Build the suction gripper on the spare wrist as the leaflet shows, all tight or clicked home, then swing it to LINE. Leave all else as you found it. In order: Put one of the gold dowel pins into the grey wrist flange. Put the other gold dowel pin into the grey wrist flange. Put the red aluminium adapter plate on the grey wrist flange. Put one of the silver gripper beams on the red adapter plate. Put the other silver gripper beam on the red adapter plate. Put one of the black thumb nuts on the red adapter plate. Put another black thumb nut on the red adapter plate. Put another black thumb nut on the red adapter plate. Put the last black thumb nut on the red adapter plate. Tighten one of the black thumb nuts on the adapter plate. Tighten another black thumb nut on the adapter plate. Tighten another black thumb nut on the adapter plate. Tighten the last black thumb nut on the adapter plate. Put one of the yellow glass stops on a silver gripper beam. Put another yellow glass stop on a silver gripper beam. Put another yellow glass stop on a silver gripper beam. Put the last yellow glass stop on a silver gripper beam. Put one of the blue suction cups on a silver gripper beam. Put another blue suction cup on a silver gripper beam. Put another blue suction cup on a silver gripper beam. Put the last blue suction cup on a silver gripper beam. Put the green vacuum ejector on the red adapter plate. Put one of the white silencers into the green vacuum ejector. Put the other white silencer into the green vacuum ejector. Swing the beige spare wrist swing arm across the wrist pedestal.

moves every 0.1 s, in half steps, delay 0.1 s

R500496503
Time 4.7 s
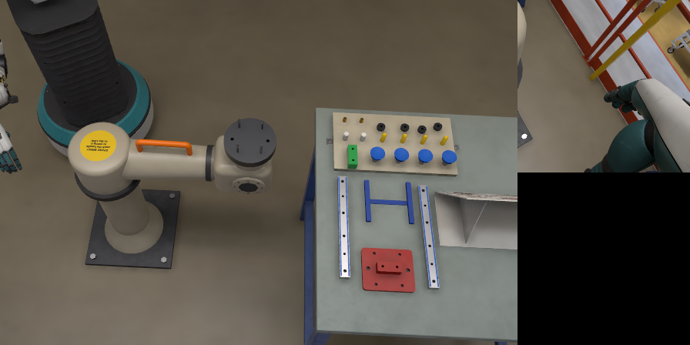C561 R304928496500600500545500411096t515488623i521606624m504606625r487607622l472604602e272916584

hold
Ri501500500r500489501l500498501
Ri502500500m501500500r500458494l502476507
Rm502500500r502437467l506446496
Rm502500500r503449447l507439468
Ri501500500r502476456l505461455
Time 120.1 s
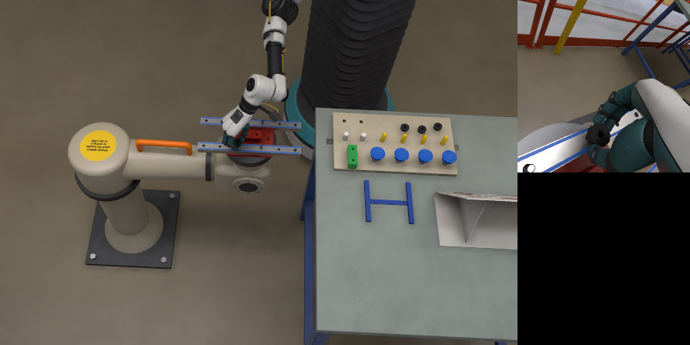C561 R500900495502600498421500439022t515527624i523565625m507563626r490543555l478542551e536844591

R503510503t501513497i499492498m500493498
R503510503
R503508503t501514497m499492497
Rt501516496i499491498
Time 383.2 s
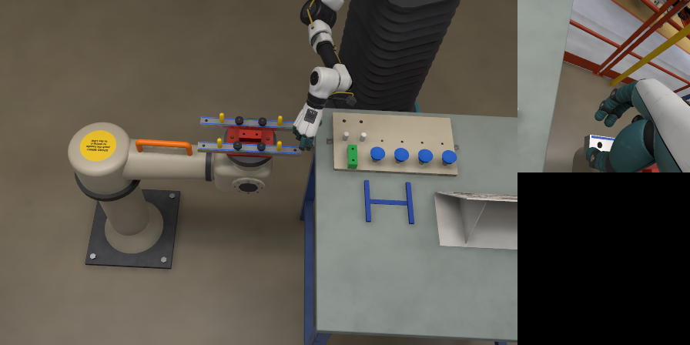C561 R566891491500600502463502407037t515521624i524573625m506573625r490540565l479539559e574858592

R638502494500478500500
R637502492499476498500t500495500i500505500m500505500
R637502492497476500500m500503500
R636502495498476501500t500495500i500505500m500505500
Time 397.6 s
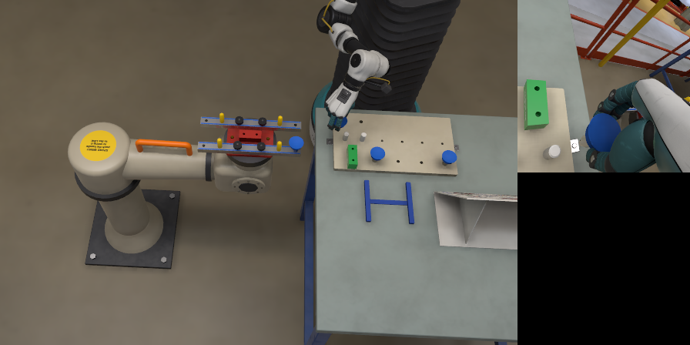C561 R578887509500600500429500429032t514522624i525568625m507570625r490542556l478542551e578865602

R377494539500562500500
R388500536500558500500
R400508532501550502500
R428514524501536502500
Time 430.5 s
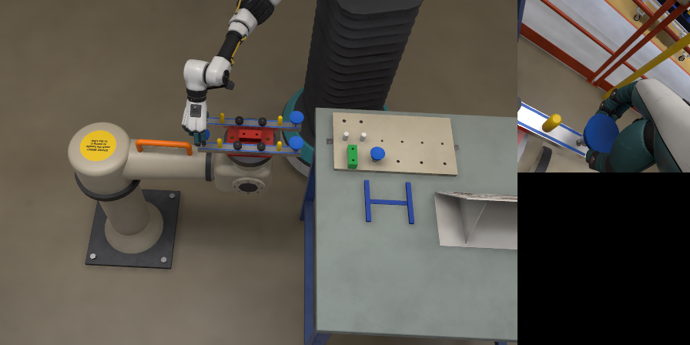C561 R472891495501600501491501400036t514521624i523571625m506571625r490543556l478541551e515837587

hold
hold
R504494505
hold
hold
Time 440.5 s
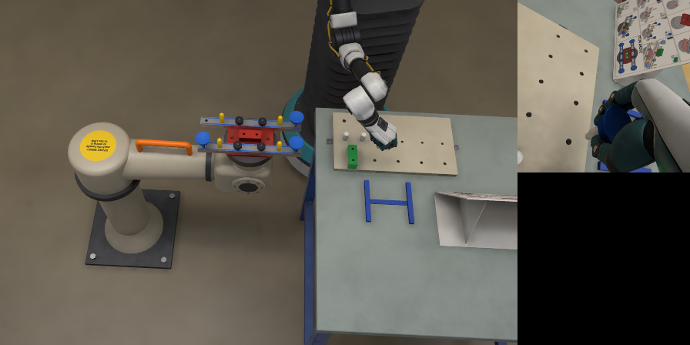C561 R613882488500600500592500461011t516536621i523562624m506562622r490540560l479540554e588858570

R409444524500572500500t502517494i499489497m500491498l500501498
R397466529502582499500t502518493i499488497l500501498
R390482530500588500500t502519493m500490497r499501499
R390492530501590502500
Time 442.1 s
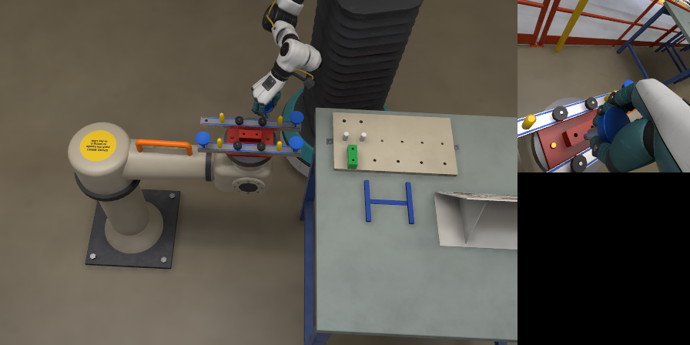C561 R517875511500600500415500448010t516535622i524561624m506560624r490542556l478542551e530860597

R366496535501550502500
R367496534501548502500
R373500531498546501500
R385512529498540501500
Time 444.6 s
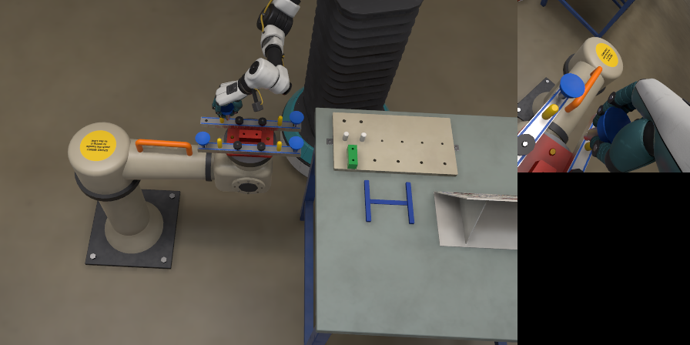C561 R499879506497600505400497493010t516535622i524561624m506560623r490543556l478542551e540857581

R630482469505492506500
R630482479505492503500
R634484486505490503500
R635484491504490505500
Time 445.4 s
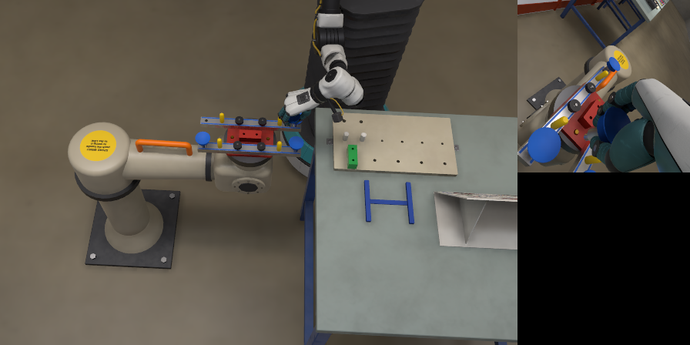C561 R550873499488599511402490480010t516535622i524561624m506560623r490543556l478542551e583861572

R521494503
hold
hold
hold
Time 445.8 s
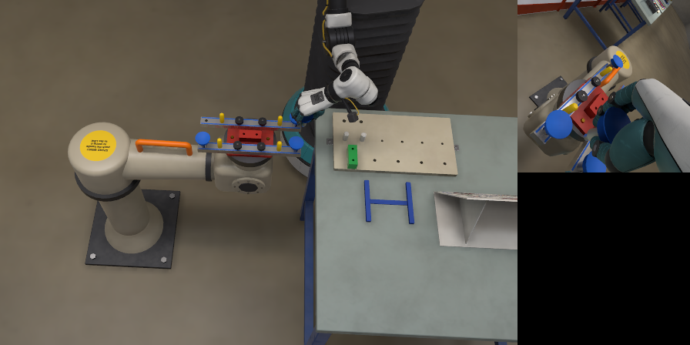C561 R554873499488599512403491479010t516535622i524561624m506560623r490543556l478542551e585860572

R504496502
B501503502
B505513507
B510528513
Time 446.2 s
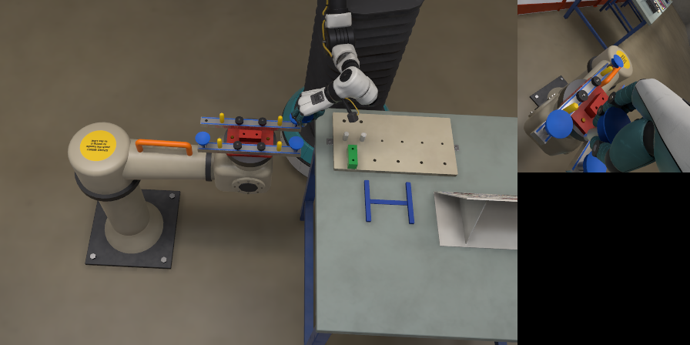C561 R556873499488599512403491479010t516535622i524561624m506560623r490543556l478542551e588860571

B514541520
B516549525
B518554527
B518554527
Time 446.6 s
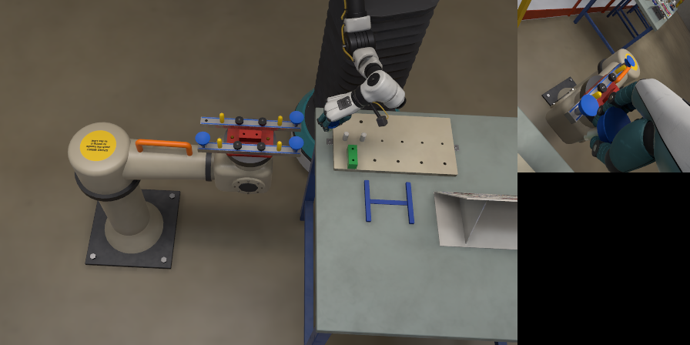C561 R585873492487599511404491473010t516535622i524561624m506560623r490543556l478542551e614860566

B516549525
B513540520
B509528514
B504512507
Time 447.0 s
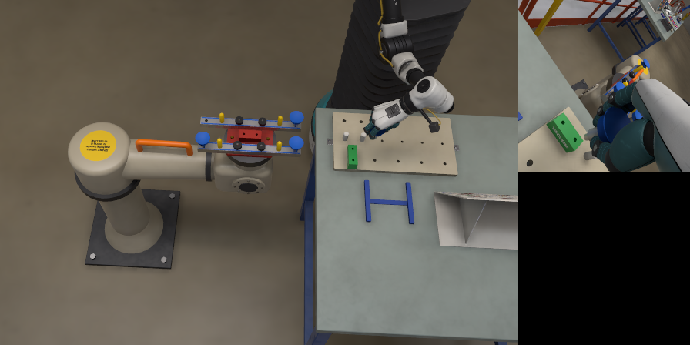C561 R616873487486599510406490466010t516535622i524561624m506560623r490543556l478542551e635861563

hold
R487500501
hold
hold
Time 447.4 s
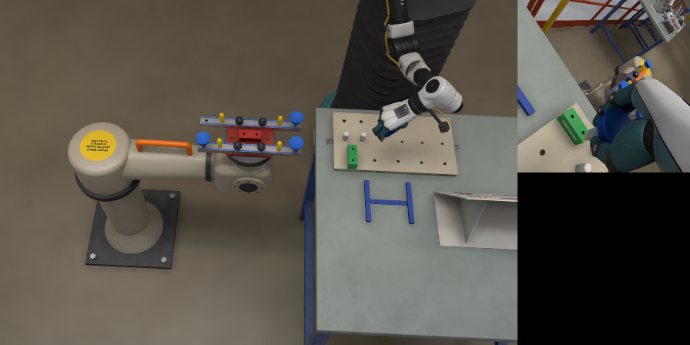C561 R616873487487599510407491466010t516535622i524561624m506560623r490543556l478542551e636860563

hold
hold
hold
hold
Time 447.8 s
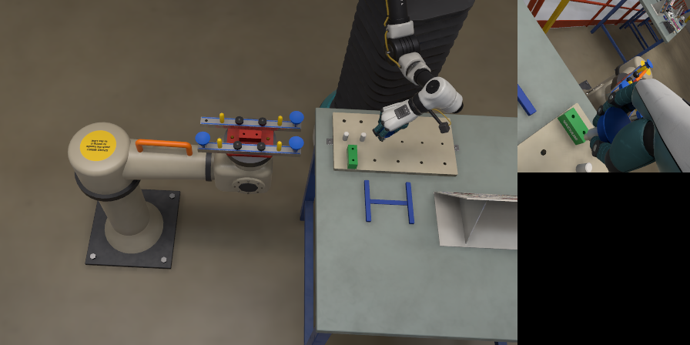C561 R618873487487599510407491465010t516535622i524561624m506560623r490543556l478542551e637860563

hold
hold
R505548503
R508602503
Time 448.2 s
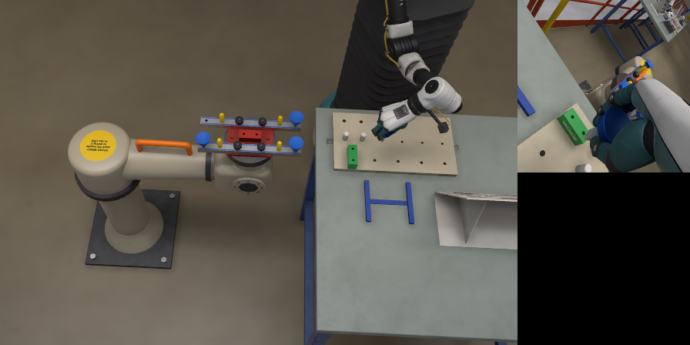C561 R617874487487599510407491466010t516535622i524561624m506560623r490543556l478542551e636861564

R507636505500502497500
R505626503
R504592502
R504550502
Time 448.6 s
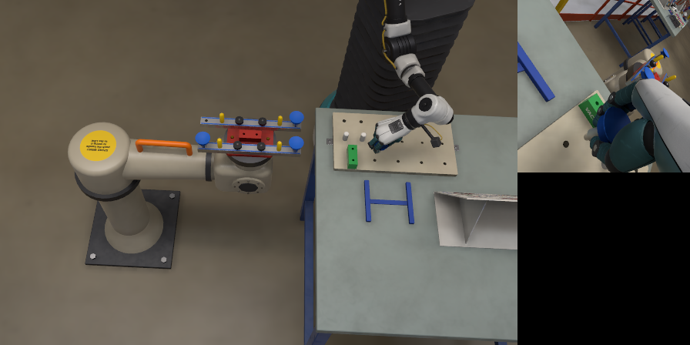C561 R618899487488599511406492466010t516535622i524561624m506560623r490543556l478542551e635865570

R503518503
hold
hold
hold
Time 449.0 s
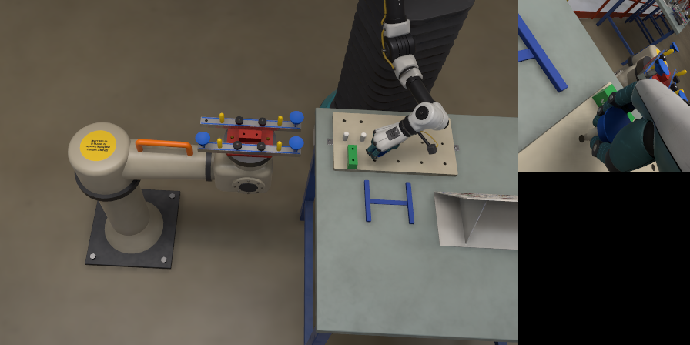C561 R618904487488599510406492466010t516535622i524561624m506560623r490543556l478542551e635866570

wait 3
R501494502
hold
Ri498488496m500490495
R501496502
hold
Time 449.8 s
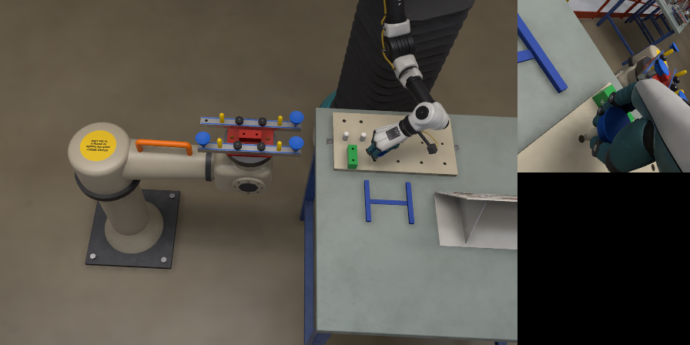C561 R618903487488599510406492466010t517535622i524561624m506560623r490543556l478542551e635866570

hold
R501502502
R501508502
R503514503
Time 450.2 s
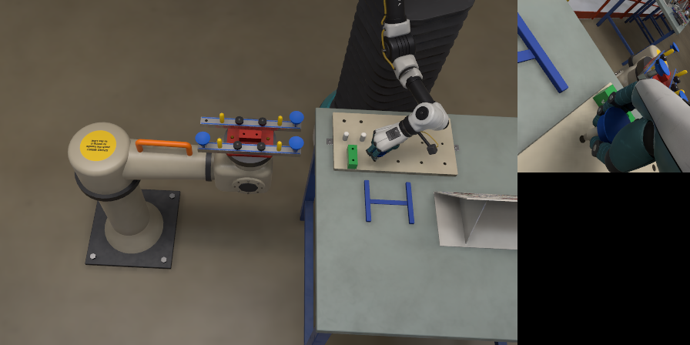C561 R618904487488599510406492466010t517535622i524561624m506560623r490543556l478542551e635866570

R501512504
R503508503
R501500502
hold
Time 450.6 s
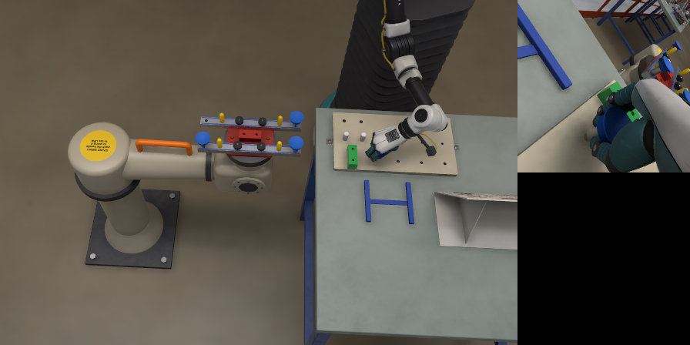C561 R618907487488599510406492466010t517535622i524561624m506560623r490543556l478542551e635866570

hold
R501500502
R501506502
R501510502
R501510502
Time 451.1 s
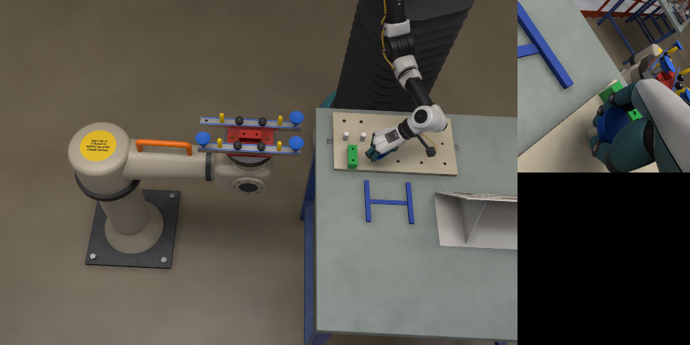C561 R618908487488599510406492466010t517535622i524561624m506560623r490543556l478542551e635866570

hold
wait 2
Rt501510497i499494498m500495497
Rt499500500i500499500m500499500
Rt500498500i500502500m500502500
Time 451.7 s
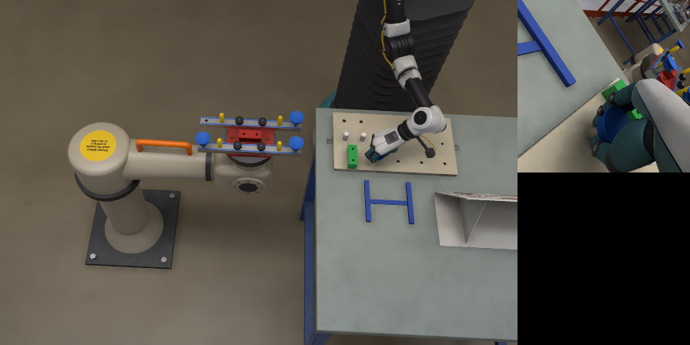C561 R618909487488599510406492466011t517535622i524561624m506560623r490543556l478542551e635866570

Rt500496500i500504500m500504500
Rt500489501i500511501m500512501r500499502l500499501
Rt499475502i500524501m500526501r500498504l501497503
Rt499479502i500519501m500520502r500499503l501498506
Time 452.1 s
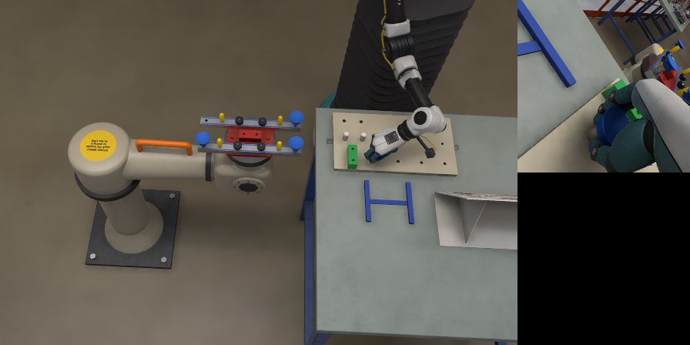C561 R618909487488599510406492466027t516527623i524569625m506569624r490542557l478542551e635866570

Rr500499507l501498505
Rr500499505l500500502
Rr500499505l500500502
Rl500500502
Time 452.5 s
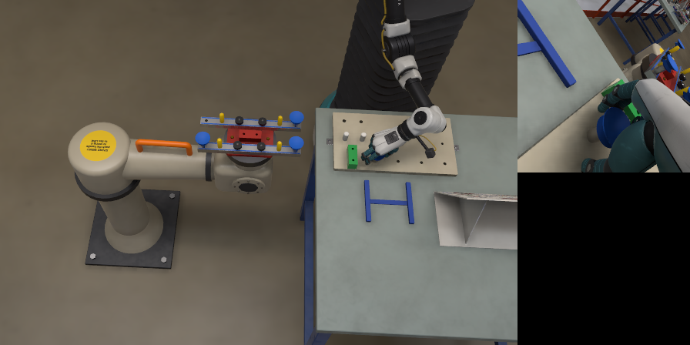C561 R618909487488599510406492466061t515509624i524585625m507585626r490540564l479539556e635866570

hold
Rl500500502
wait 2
R501482502
R504466502
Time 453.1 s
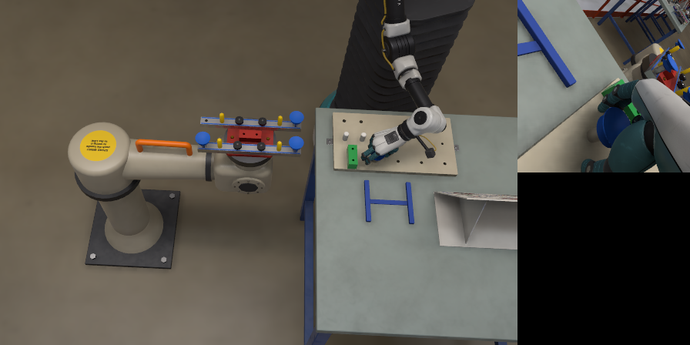C561 R618909487488599510406492466062t515509624i524585625m507585626r490540566l478539559e635866570

R506452498
R507450499
R504442499
R504436502
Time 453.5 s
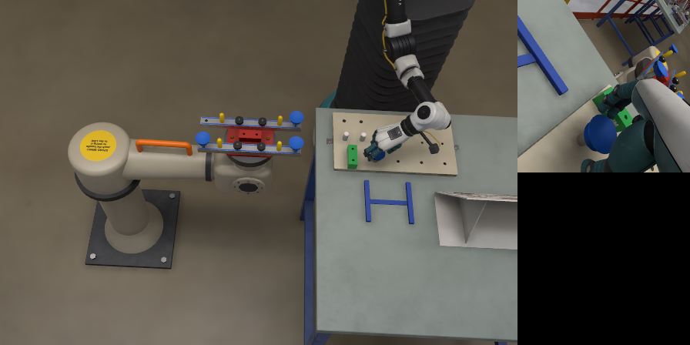C561 R619899486488599510406492466062t515509624i524585625m507585626r490540566l478539559e636865569

R503428500
R504430499
R503454500
hold
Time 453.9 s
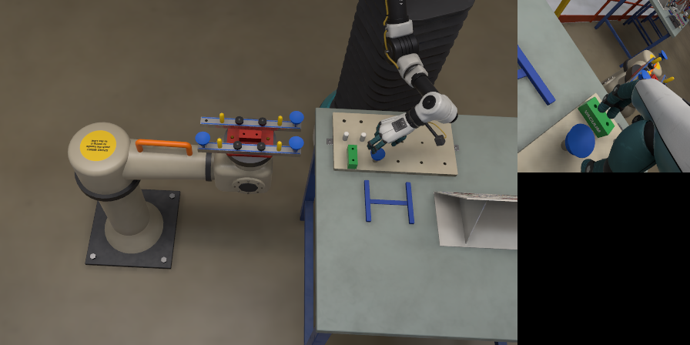C561 R620887486488599510406492466062t515509624i524585625m507585626r490540566l478539559e637863566

hold
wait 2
R519498489499468498500
R537500473499434498500
R550502467497416497500
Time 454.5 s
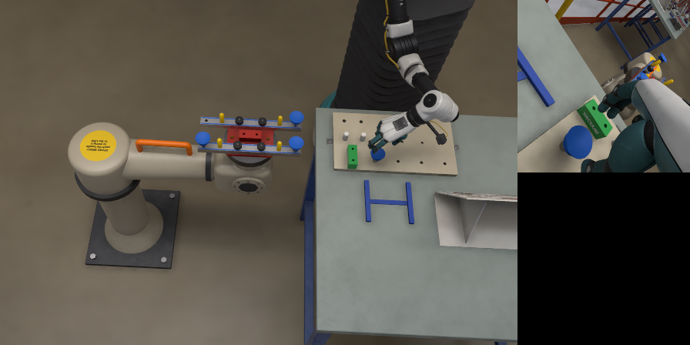C561 R622887484488599508412493454062t515509624i524585625m507585626r490540566l478539559e638864569

R549502465497416497500
R550502467499414496500
R549502468499414496500
R550502472499416496500
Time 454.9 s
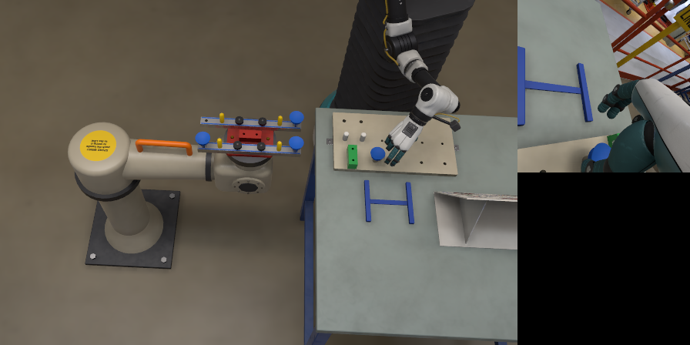C561 R631888476487599501451494413062t515509624i524585625m507585626r490540566l478539559e637867573

R553502475499416496500
R557502480500414494500
R558502484500414494500
R560502490502414496500
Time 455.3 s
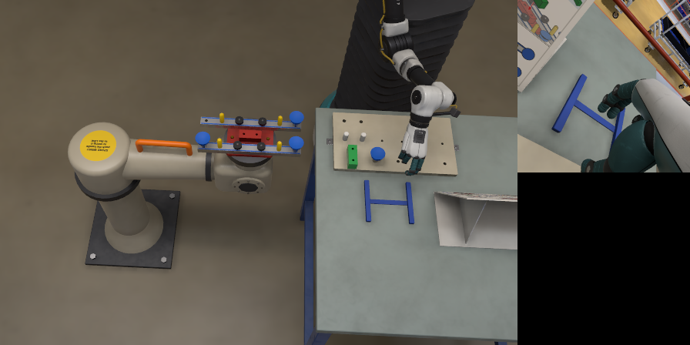C561 R642890471491600495507496400062t515509624i524585625m506585626r490540566l478539559e633867572

R565502496502414496500
R569504503505414496500
R573504511505414496500
R579504524505414496500
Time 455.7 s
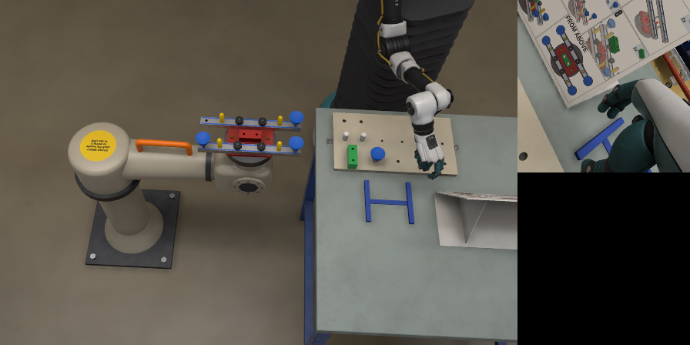C561 R655891470496600494561498421062t515509624i524585625m506585626r490540566l478539559e631863566

R588506537506416498500
R598506555509416498500
R599506565508420501500
R574504555506442500500
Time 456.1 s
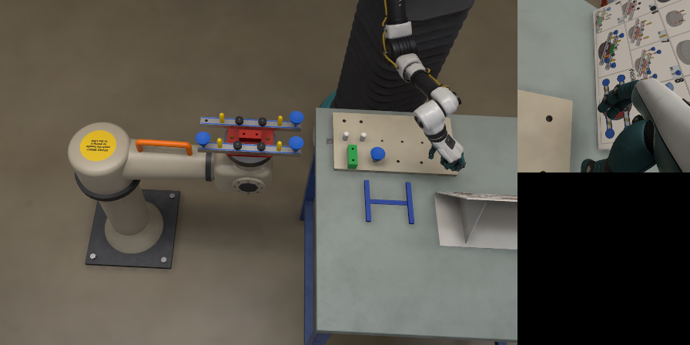C561 R673893478500600498594499467062t515509624i524585625m507585626r490540566l478539559e639858561

R544500536504466499500
R517498514502486499500
R505498506
hold
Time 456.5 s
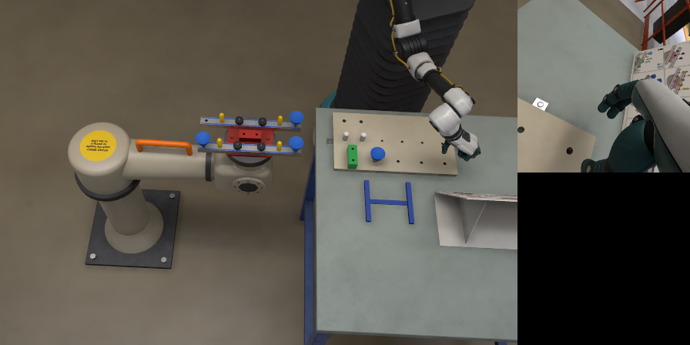C561 R681894484500600499599500488062t515509624i524585625m507585626r490540566l478539559e642856561

hold
R503496503
hold
hold
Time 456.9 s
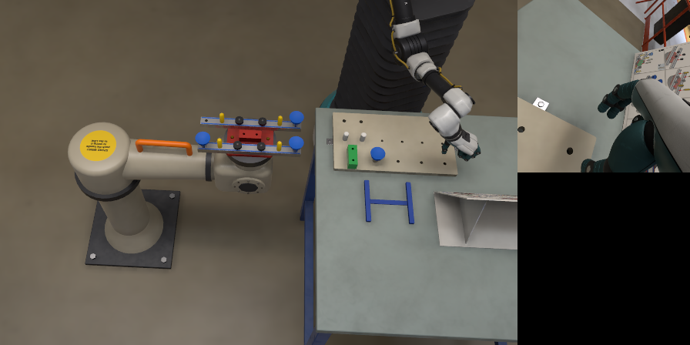C561 R681894484500600500599500488062t515509624i524585625m507585626r490540566l478539559e642856561

R501498504
hold
hold
hold
B499498499
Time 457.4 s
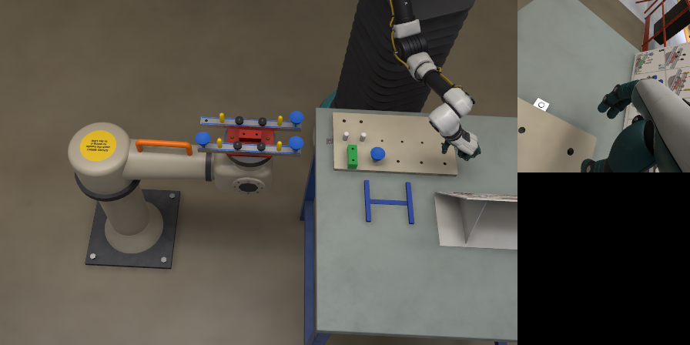C561 R681894484500600500599500488062t515509624i524585625m507585626r490540566l478539559e642857561

B497492496
R500496503 B494484491
B491475487
B488468484
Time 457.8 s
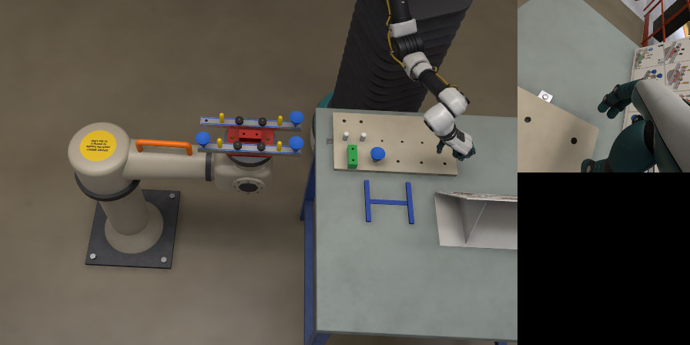C561 R672894484500600500599500486062t515509624i524585625m507585626r490540566l478539559e633857562

B486463481
B485459479
B485459479
B485460479
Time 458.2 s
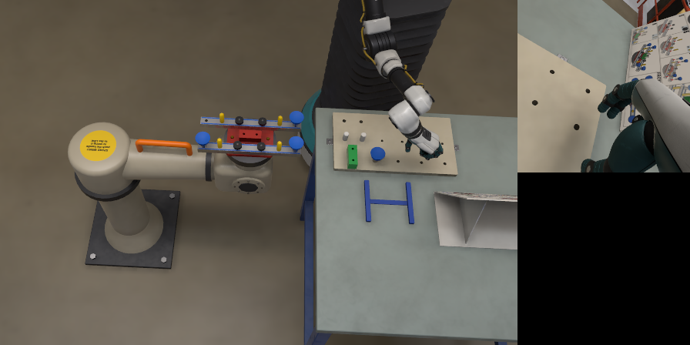C561 R643894485500600500598500480062t515509624i524585625m507585626r490540566l478539559e611857564

B486463481
B488468483
B490475487
B493483491
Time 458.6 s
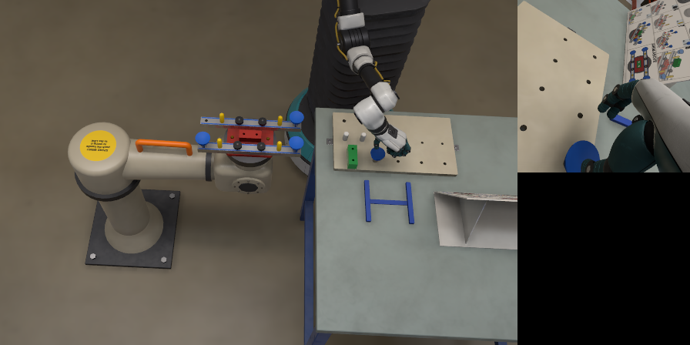C561 R621894487500600500597500475062t515509624i524585625m507585626r490540566l478539559e593856568

B497492496
hold
hold
hold
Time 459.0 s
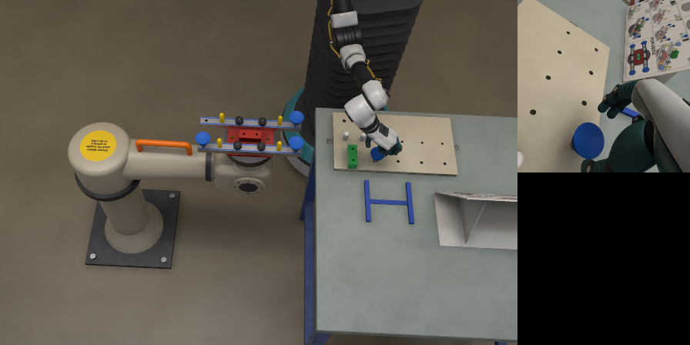C561 R619894487500600500597500474062t515509624i524585625m507585626r490540566l478539559e591856569

hold
hold
hold
hold
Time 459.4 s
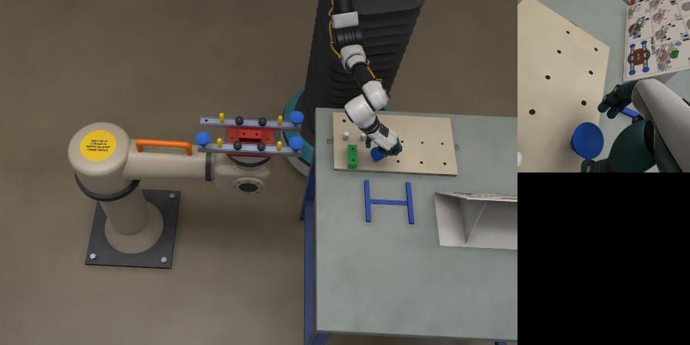C561 R618894487500600500597500474062t515509624i524585625m507585626r490540566l478539559e590857569

hold
hold
hold
R498512501
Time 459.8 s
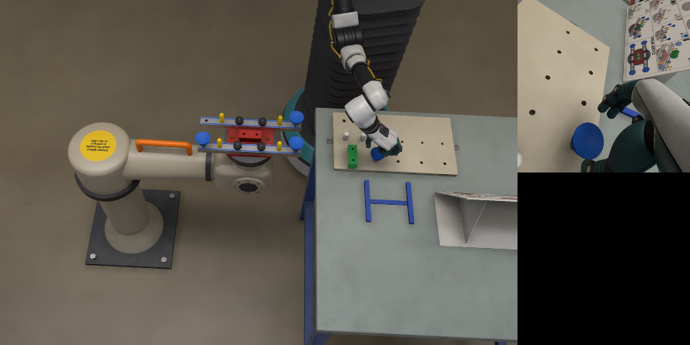C561 R618894487500600500597500474062t515509624i524585625m507585626r490540566l478539559e591856569

R496528501
R497538503
R500536503t500505500i500495500m500495500
R501526504
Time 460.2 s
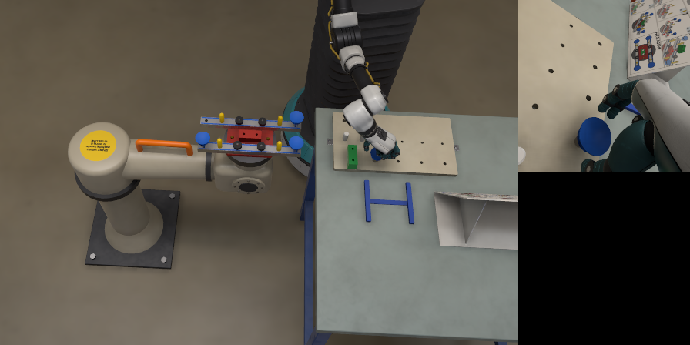C561 R617901487500600500597500474060t515509624i524584625m506585626r490540566l478539559e590857569

R501512502t500505500i500495500m500495500
R501502502t500504500i500495500m500495500
Rt500504500i500495500m500494500
Rt500504500i500495500m500494500
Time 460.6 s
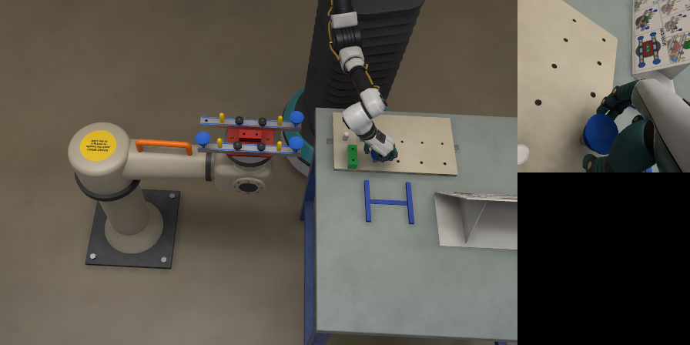C561 R617903487500600500597500474047t515515624i524577625m506577626r490540566l478539559e590857569

Rt500504500i500495500m500494500
Rt500504500i500495500m500494500
Rt499500500i500495500m500499500
Rt500501500i500499500m500498499
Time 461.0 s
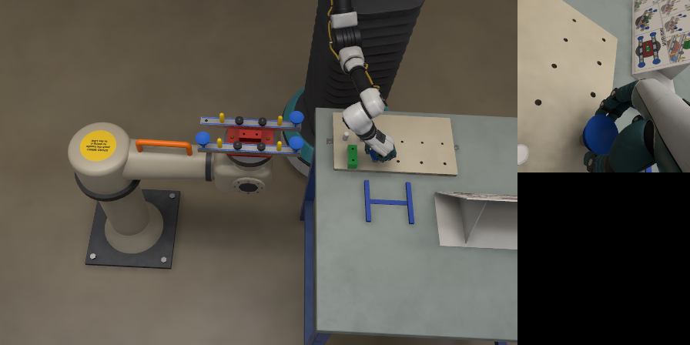C561 R617903487500600500597500474041t515517625i524572626m506573626r490540566l478539559e590857569

Rt501512498i499495499m500494498r500500499l501500499
Rt502524495i499491498m499489496r500500497l501500497
Rt502530492i498487497m499486495
Ri499487496r500500497
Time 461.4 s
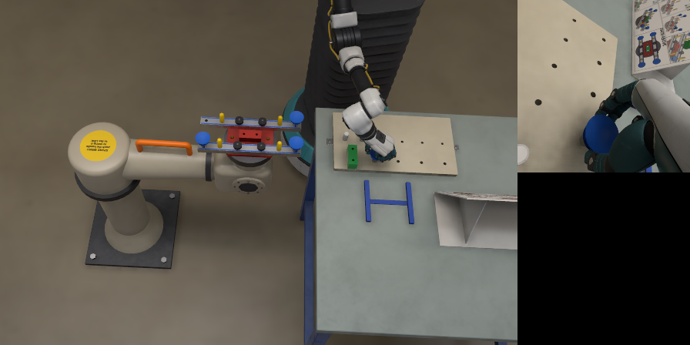C561 R617903487500600500597500474037t516520624i524572625m506572625r490540563l479539557e590857569

R500496503t502528492i498485496m500484495r500500497l501500498
Rl501501498
Rr500500497l500501498
R501496502r500500497l500500498
hold
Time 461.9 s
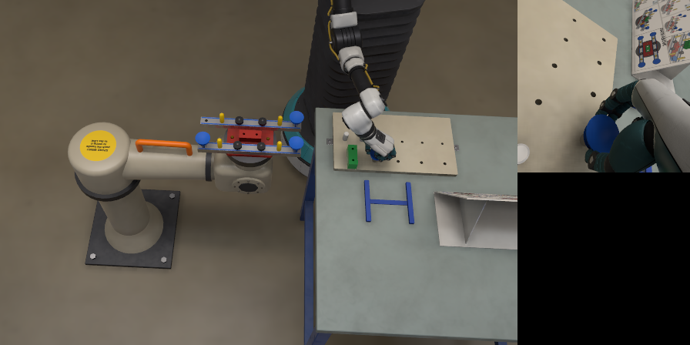C561 R617903487500600500597500474036t515520624i523571625m506572625r490540560l479540554e590857569

Rr500501498l500501498
R501480502
R500452503
R498426504500502500500r499501499l500501499
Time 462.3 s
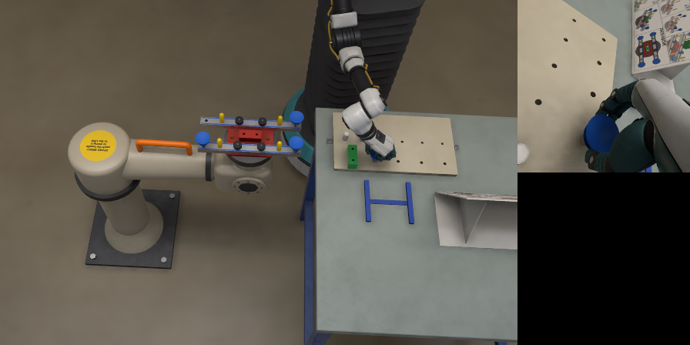C561 R617901487500600500597500474036t515520624i523571625m506572625r491541558l479541552e590857569

R494414505501506502500
R483412507501512502500
R464414510500522500500r500501499l500500499
R438426517500536500500
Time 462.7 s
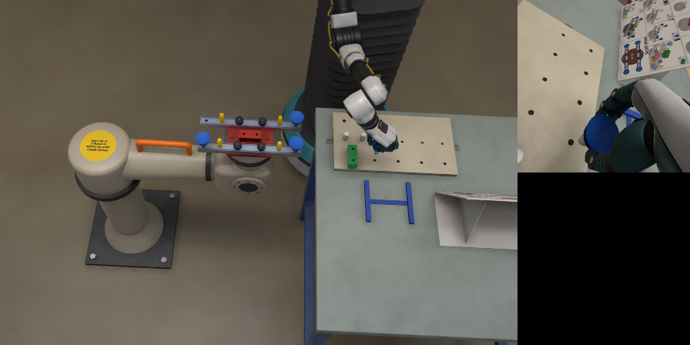C561 R615885488500600500595500469036t515520624i523571625m506572625r490541557l478542552e588857569

R412442524500552500500
R392460528500564500500
R382480532502570499500
R375492533502576499500
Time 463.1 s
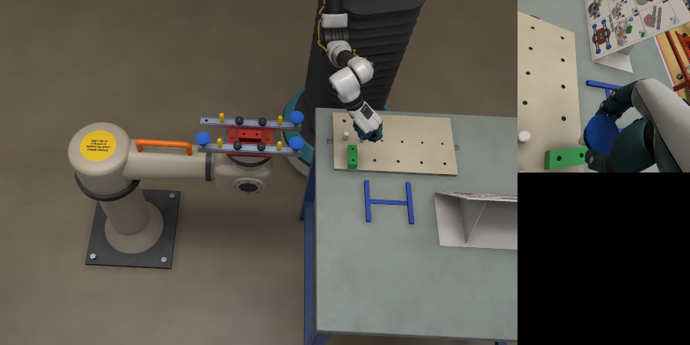C561 R596875492500600499577499436036t515520624i523571625m506572625r490542556l478542551e574865577

R372496533501578502500
R372496533501576502500
R372496533500576500500
R372496533500576500500
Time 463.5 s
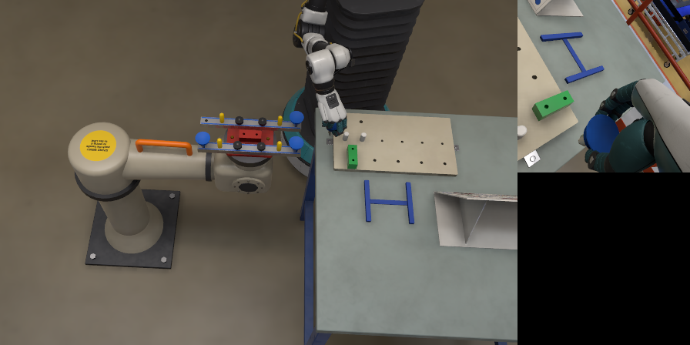C561 R570875498500600500534500406036t515520624i523571625m506572625r490542556l478542551e552868589

R375496533500576500500
R375496533500576500500
R372498533501578502500
R373496531501578502500
